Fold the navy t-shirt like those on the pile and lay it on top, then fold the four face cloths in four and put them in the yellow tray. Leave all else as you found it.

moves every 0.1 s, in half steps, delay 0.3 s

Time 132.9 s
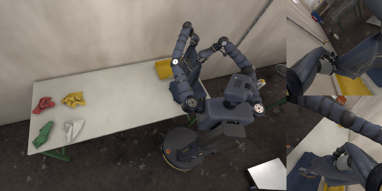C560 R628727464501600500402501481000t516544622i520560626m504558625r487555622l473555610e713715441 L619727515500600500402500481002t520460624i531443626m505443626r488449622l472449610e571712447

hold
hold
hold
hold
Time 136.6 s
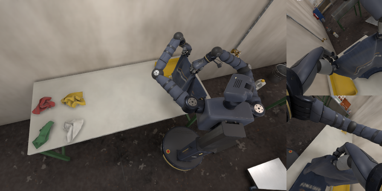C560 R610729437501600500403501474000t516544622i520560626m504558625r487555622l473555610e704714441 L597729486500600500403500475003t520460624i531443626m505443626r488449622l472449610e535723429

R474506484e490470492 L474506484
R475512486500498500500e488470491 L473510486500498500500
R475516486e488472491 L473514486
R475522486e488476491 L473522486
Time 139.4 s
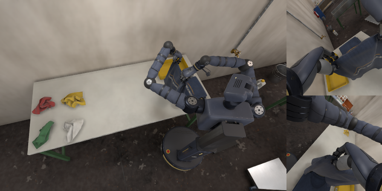C560 R594741428500600500404500472000t516544622i520560626m504558625r487555622l473555610e695699436 L580741476500600500404500472003t520460624i531443626m505443626r488449622l472449610e521729413

R501506498 L502506501
R503512499 L502514501
R504520501 L503522499
R504526501 L504526500
R506530500 L506528502
R510528502 L507528503
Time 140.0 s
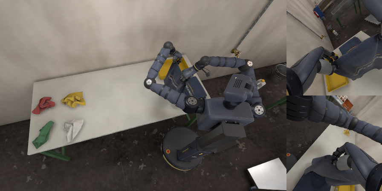C560 R594742428500600500404500472000t516544622i520560626m504558625r487555622l473555610e696699436 L580742476500600500404500472003t520460624i531443626m505443626r488449622l472449610e521730412

R514526503 L514526503
R518522503 L518524503
R524518505 L523520507
R528518506e527504502 L527518508
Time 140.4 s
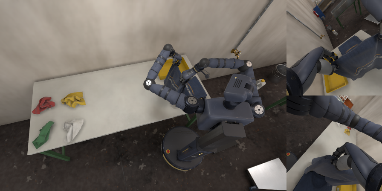C560 R595748428500600500404500472000t516544622i520560626m504558625r487555622l473555610e697703437 L581748477500600500404500472003t520460624i531443626m505443626r488449622l472449610e521732411

R531518509 L533516508
R532516510 L535516509
R533516508 L533516508
R531518508 L531518508
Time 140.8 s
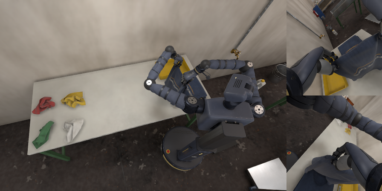C560 R600753429500600500404500472000t516544622i520560626m504558625r487555622l473555610e702705438 L586753478500600500404500472003t520460624i531443626m505443626r488449622l472449610e522734413

R529518507499500502500 L528518506499500502500e511502515
R528520506 L528518506e511498515
R528520506499500502500 L527520508
R527520508501500503500 L525520507499500502500
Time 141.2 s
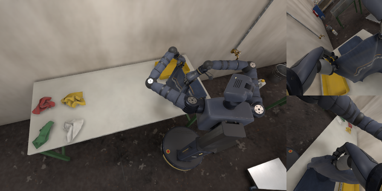C560 R607757431500600500404500472000t516544622i520560626m504558625r487555622l473555610e709707439 L593757480500600500404500472003t520460624i531443626m505443626r488449622l472449610e525736417

R525520507500500504500 L526520505
R526522505 L526522505501500503500
R527522508499500502500 L528522506
R527520508499500502500 L527520508499500502500
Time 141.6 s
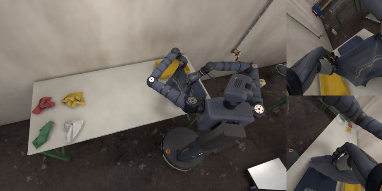C560 R613761433498600500404498472000t516544622i520560626m504558625r487555622l473555610e716711439 L599762482499600499404498472003t520460624i531443626m505443626r488449622l472449610e527736421

R526522505499500504500e527514495 L525522507
R525522507 L525522507499500502500
R525522507499500502500 L526522505
R526524505499500502500 L526522505501500503500
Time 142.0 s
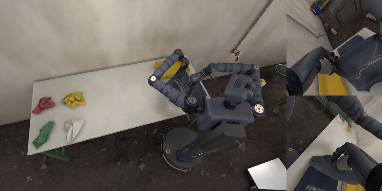C560 R619766435496600499404496473000t516544622i520560626m504558625r487555622l473555610e722715439 L605766483497600499404497472003t520460624i531443626m505443626r488449622l472449610e531738424

R526524505499500504500 L523524507
R525522507 L523522507499500502500
R525522507499500502500 L525522507
R523524507499500504500 L525522507499500502500
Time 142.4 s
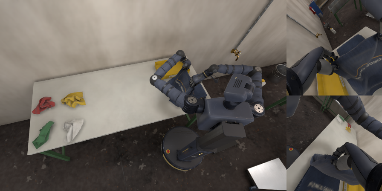C560 R624772436494600499404494473000t516544622i520560626m504558625r487555622l473555610e728719438 L610772485495600499404495472003t520460624i531443626m505443626r488449622l472449610e534740427

R523524507 L523524507
R523524507499500502500 L524526505499500502500
R524526505499500502500 L524526505
R523526507499500504500 L523524507501500503500
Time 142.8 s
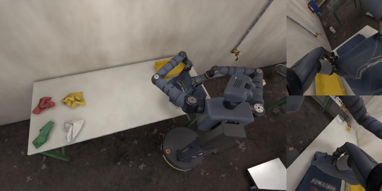C560 R629777438491600498404491473000t516544622i520560626m504558625r487555622l473555610e734725436 L615777486494600498404494472003t520460624i531443626m505443626r488449622l472449610e538742430

R523526507e521516489 L523524507e517500513
R523524507499500502500 L521526506499500502500e515504510
R520524503501500503500 L519522505e517508511
R518522505 L518522503499500502500
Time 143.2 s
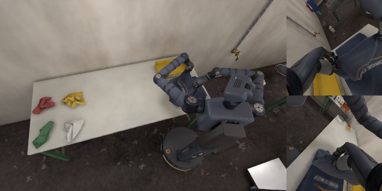C560 R634782439489599497404489473000t516544622i520560626m504558625r487555622l473555610e739730434 L620782488492600498404492473003t520461624i531443626m505443626r488449622l472449610e542744433

R514516503499500502500 L514516503i489520492
R510512502 L509512504
L504506501i491521491
Li497523490
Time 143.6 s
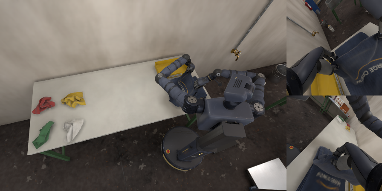C560 R639788440487599497405487473000t516544622i520560626m504558625r487555622l473555610e743733432 L625788489491600497404490473003t520461624i530443626m505443626r488449622l472449610e545745436

Lt503467483r500502500
R500500500
hold
hold
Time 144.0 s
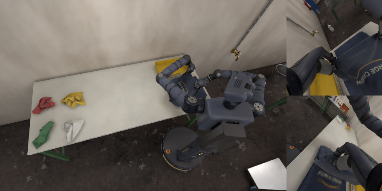C560 R640789441487599496405486473000t516544622i520560626m504558625r487555622l473555610e744735431 L626790490491600497404490473002t518460624i524442627m505443626r488449622l472449610e547746436

hold
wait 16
R504504501499498502500 L504504501
R507508503 L508508501499500502500
R514514503499500504500 L514514503
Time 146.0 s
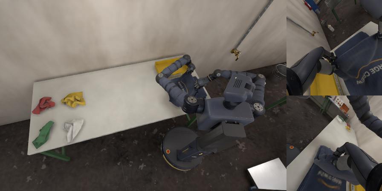C560 R640789441487599496405486473000t516544622i520560626m504558625r487555622l473555610e744735431 L626789489491600497404490472002t519460624i527443627m505443626r487450622l472449610e547746436

R518520505 L518518505499500502500
R521524506499500504500 L521524506499500504500
R523524507498500506500 L523524507499500504500
R525524507500500506500 L523524507499500504500
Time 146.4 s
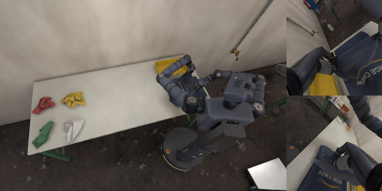C560 R642791441485599496405485472000t516544622i520560626m504558625r487555622l473555610e746737430 L628791490490599497404490472002t519460624i527443627m505443626r487450622l472449610e548747437

R523524507500500504500 L523524507
R523524507499500504500 L523524507501500503500
R523524507498500506500 L524522505500500504500
R525524507e517516483 L523522507
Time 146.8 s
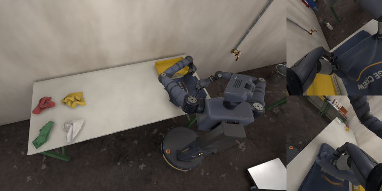C560 R646796443482598495406481473000t516544622i520560626m504558625r487555622l473555610e750742427 L632797491487599496405486473002t519460624i527443627m505443626r487450622l472449610e554749440

R526524505499500504500e515514484 L526522505499500502500
R525522507498500506500e515516482 L526524505499500504500
R525522507498500506500 L523524507
R525522507499500504500 L525522507500500504500
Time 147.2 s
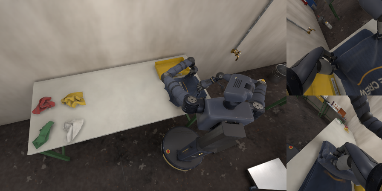C560 R652802444478597494406478473000t516544622i520560626m504558625r487555622l473555610e754747423 L637802493485599496405484472002t519460624i527443627m505443626r487450622l472449610e559751442

R525522507499500504500 L525520507
R525522507500500506500 L525520507499500502500
R525522507500500506500 L526522505499500504500
R526522505499500504500m500491496 L528520506
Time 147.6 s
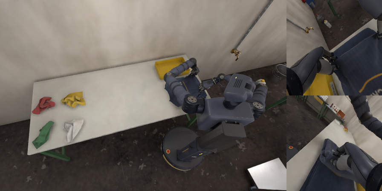C560 R657807446475596493407474473000t516544622i520560626m504558625r487555622l473555610e757751419 L643807494482598495406481473002t519460624i527443627m505443626r487450622l472449610e566752444

R528520506499500504500 L527520508501500503500
R527520508498500506500 L525520507499500504500
R527522508 L526520505499500504500
R527520508499500504500i500480492 L528520506
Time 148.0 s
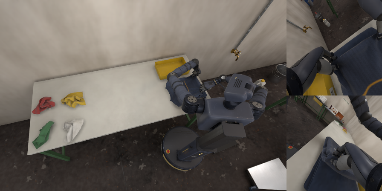C560 R662812447471595492408470473000t516544622i520560626m504559625r487555622l473555610e759755416 L649812496480598494406479473002t519460624i527443627m505443626r487450622l472449610e573754445

R527520508498500506500 L527520508500502504500
R525520507499500508500e504512489 L527518508
R528520506500500506500e505506491 L527518508499500504500
R528518506498500506500 L525518507499498504500
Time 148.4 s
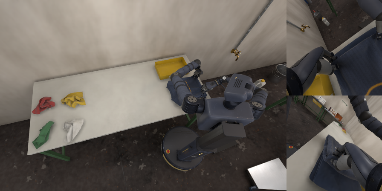C560 R668816449468594491410466474000t516544622i521560626m504559625r487555622l473555610e761758412 L654816497477597493407477473002t519460624i527443627m505443626r487450622l472449610e581756446

R523514507498500506500 L523514507500500504500
R518510505499500504500 L518510505500500504500
R514508503499500502500 L514508503
R507506503
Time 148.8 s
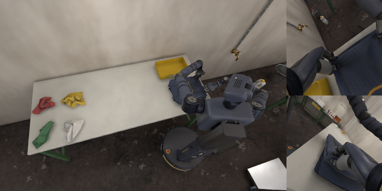C560 R674820451463592489412461474000t517544622i522560626m504559625r487555622l473555610e762761410 L660820499474596492408473473002t519460624i527443627m505443626r487450622l472449610e591756447

hold
hold
hold
hold
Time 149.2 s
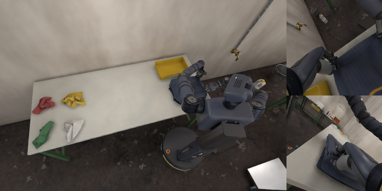C560 R677822452461591489412459474000t517544622i522560626m504559625r487555622l473555610e762762409 L663822500472596492408471473002t519461624i527443627m505443626r487450622l472449610e596757447

hold
R504500501 L504502501
R506500502 L508502501
R507502503 L512502502
R510502502 L510502502
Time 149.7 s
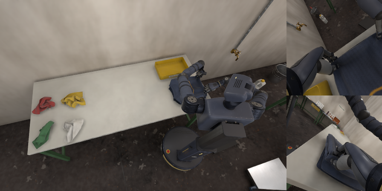C560 R677822452461591489412459474000t517544622i522560626m504559625r487555622l473555610e762762409 L663822500472596492408471473002t519461624i527443627m505443626r487450622l472449610e596757447

L506502502
R502500501
L500500500
hold
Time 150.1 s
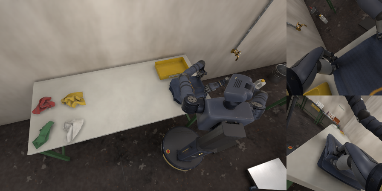C560 R679823452461591489412459474000t517544622i522560626m504559625r487555622l473555610e762762409 L665823500472596492408471473002t519461624i527443627m505443626r487450622l472449610e599757446

Rt502527486 Lr500501499
R502498501t501519491i498484494m500493497r500500499l500502500 L502498501t500475489i493517493m500508496r500498499l500498500
R502496501t499501499i499494498m500499499r500504500l499506500 L502496501t497491496i494508496m499503497r500494499l500495500
R502494501t498487502i499503499m500505500r500508499l500507500 L502494501t496508500i495495499m499493499r501491500l500486500
Ri500501499m500503500r500506500l500506500 Lt497504500i497499499m500499499r500493500l500492500
